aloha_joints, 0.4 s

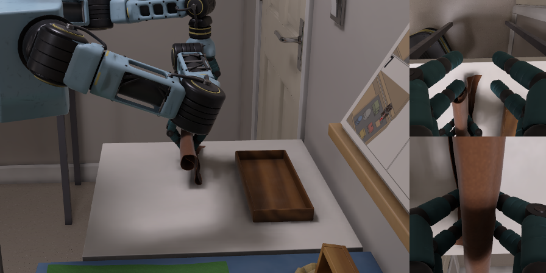R joints 66 21 -79 99 68 -95 -82, 421 -19 60, 0 0 -100, -92 38 0, 12, tips 19 -16 130, 19 13 129, -19 14 129, -19 -15 130. L joints 76 34 -71 83 -103 99 25, 539 166 145, 0 0 -100, 93 -38 0, 30, tips 19 23 131, 19 -23 131, -19 -23 131, -19 23 131. Torso joints 663. Base. Camera -171 -1397 678, 39 84 -37, 91 -42 1
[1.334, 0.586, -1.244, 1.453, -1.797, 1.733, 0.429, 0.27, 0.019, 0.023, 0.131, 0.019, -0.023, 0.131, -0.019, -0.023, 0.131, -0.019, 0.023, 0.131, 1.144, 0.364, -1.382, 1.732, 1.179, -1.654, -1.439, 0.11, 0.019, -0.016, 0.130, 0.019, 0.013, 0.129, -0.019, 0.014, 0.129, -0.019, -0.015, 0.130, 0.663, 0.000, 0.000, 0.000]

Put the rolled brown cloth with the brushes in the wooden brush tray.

[1.334, 0.586, -1.244, 1.453, -1.797, 1.733, 0.428, 0.27, 0.019, 0.023, 0.131, 0.019, -0.024, 0.131, -0.019, -0.024, 0.131, -0.019, 0.023, 0.131, 1.147, 0.626, -1.316, 1.908, 1.247, -1.683, -1.548, 0.00, 0.019, -0.009, 0.128, 0.019, 0.005, 0.126, -0.019, 0.006, 0.126, -0.019, -0.006, 0.127, 0.663, 0.000, 0.000, 0.000]
